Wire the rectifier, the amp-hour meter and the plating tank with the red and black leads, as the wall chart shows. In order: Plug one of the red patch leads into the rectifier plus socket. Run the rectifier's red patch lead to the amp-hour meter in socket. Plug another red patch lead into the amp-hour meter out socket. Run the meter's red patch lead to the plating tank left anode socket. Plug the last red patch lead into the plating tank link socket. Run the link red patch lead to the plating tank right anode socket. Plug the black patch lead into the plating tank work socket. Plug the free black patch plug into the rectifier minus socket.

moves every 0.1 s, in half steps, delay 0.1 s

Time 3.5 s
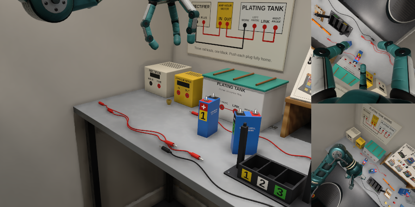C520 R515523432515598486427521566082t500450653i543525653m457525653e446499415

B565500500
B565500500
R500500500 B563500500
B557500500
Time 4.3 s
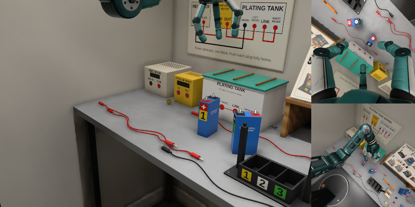C520 R546523464515598486427521565082t500450653i543525653m457525653e476499445

hold
hold
hold
hold
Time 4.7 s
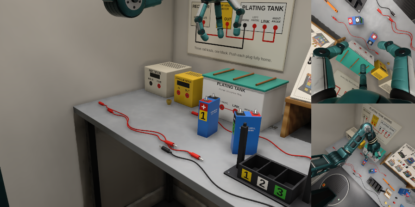C520 R547522464516598486427521566082t500450653i543525653m457525653e478499448

hold
hold
hold
hold
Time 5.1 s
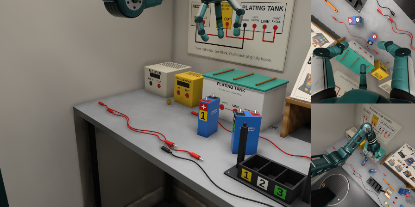C520 R547523465515598486427521566082t500450653i543525653m457525653e478499448

hold
hold
hold
R501508501e500506500
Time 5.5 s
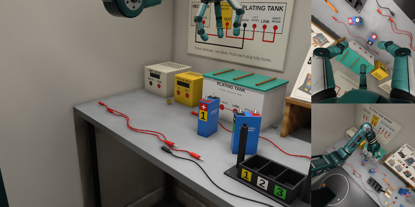C520 R547523464516598486427521566082t500450653i543525653m457525653e478499448

R500518500e500518500
R499530499e500530500
R499540499e500538500
R500548500e499544499
